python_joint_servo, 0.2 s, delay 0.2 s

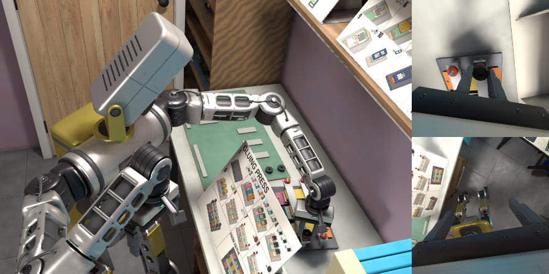R joints 108 41 -64 116 -58 116 -94, 307 -149 419, 0 0 -100, 0 -100 0, 110. L joints 86 48 -109 75 -87 69 -40, 512 332 81, 0 0 -100, -92 -40 0, 29. Torso joints 459. Base. Camera 710 -574 1211, -42 62 -66, 80 60 5
right.servo_j([1.883, 0.713, -1.119, 2.032, -1.019, 2.016, -1.638])
right.gripper.move(0.110)
left.servo_j([1.505, 0.842, -1.895, 1.300, -1.513, 1.202, -0.703])
left.gripper.move(0.029)
torso.move(0.459)
base.move(0.000, 0.000, 0.000)

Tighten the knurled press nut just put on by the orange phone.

right.servo_j([1.882, 0.714, -1.119, 2.033, -1.020, 2.015, -1.638])
left.servo_j([1.515, 0.839, -1.911, 1.300, -1.503, 1.193, -0.381])
left.gripper.move(0.044)
